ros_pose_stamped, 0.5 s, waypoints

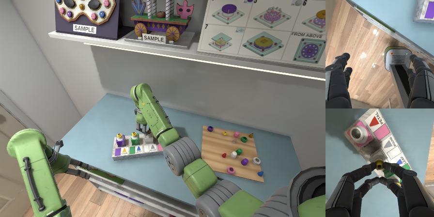R 593 -2 143, -3 1 -100, -81 59 3, 10, tips 18 -13 147, 18 13 147, -18 5 144, -18 -7 144. L 395 334 166, 0 0 -100, 0 -100 0, 126, tips 18 74 147, 18 -74 147, -18 -74 147, -18 74 147. Base. Head -10 45. Camera 113 -13 780, 70 -12 -71, -17 -99 0
right_pose: {position: {x: 0.5927, y: -0.0023, z: 0.1429}, orientation: {x: 0.455, y: -0.890, z: -0.012, w: 0.009}}
right_gripper: {position: 0.0104}
right_thumb: {thumb_x: 0.0184, thumb_y: -0.0130, thumb_z: 0.1466}
right_index: {index_x: 0.0184, index_y: 0.0134, index_z: 0.1468}
right_middle: {middle_x: -0.0184, middle_y: 0.0052, middle_z: 0.1444}
right_ring: {ring_x: -0.0184, ring_y: -0.0069, ring_z: 0.1442}
left_pose: {position: {x: 0.3951, y: 0.3341, z: 0.1660}, orientation: {x: 1.000, y: 0.000, z: 0.000, w: 0.000}}
left_gripper: {position: 0.1261}
left_thumb: {thumb_x: 0.0184, thumb_y: 0.0740, thumb_z: 0.1466}
left_index: {index_x: 0.0184, index_y: -0.0741, index_z: 0.1465}
left_middle: {middle_x: -0.0184, middle_y: -0.0741, middle_z: 0.1465}
left_ring: {ring_x: -0.0184, ring_y: 0.0741, ring_z: 0.1465}
base: {forward: 0.0000, left: 0.0000, turn_left: 0.000}
head: {pan: -0.173, tilt: 0.784}

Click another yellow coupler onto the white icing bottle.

right_pose: {position: {x: 0.5898, y: -0.0040, z: 0.1218}, orientation: {x: 0.456, y: -0.890, z: -0.012, w: 0.011}}
right_gripper: {position: 0.0000}
right_thumb: {thumb_x: 0.0184, thumb_y: -0.0031, thumb_z: 0.1423}
right_index: {index_x: 0.0184, index_y: -0.0015, index_z: 0.1406}
right_middle: {middle_x: -0.0184, middle_y: -0.0017, middle_z: 0.1412}
right_ring: {ring_x: -0.0184, ring_y: 0.0001, ring_z: 0.1411}
left_pose: {position: {x: 0.3948, y: 0.3340, z: 0.1660}, orientation: {x: 1.000, y: 0.000, z: 0.000, w: 0.000}}
base: {forward: 0.0001, left: 0.0001, turn_left: 0.000}
